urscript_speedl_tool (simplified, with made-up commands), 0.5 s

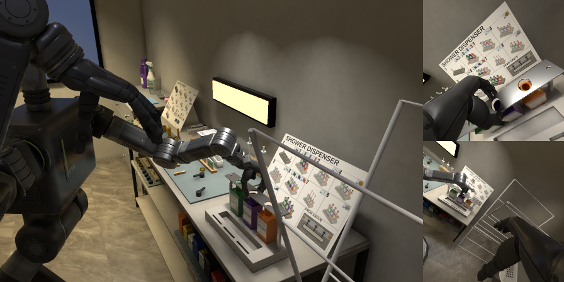R -158 189 481, 0 100 0, 90 0 43, 96, tips 15 -12 123, 21 106 124, 4 106 125, -13 107 122, -28 104 102. L 130 560 932, 0 100 0, -89 0 -46, 39, tips 15 -21 124, 23 -74 125, 7 -74 126, -10 -43 56, -22 -42 51. Base. Camera 736, -1 37 93, 100 2 0

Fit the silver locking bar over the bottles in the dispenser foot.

right: speedl(in_tool([0.000, 0.000, 0.000, 0.00, 0.00, 0.00]), a=5)
right: rq_move(0)
right: set_thumb([0.000, 0.000, 0.000])
right: set_index([0.000, 0.000, 0.000])
right: set_middle([0.000, 0.000, 0.000])
right: set_ring([0.000, 0.000, 0.000])
right: set_little([0.000, 0.000, 0.000])
left: speedl(in_tool([-0.002, 0.001, 0.009, 0.01, -0.04, 0.00]), a=5)
left: rq_move(193)
left: set_thumb([0.000, 0.000, 0.000])
left: set_index([0.000, 0.000, 0.000])
left: set_middle([0.000, 0.000, 0.000])
left: set_ring([0.000, 0.000, 0.000])
left: set_little([0.000, 0.000, 0.000])
set_base([0.000, 0.000, 0.000])
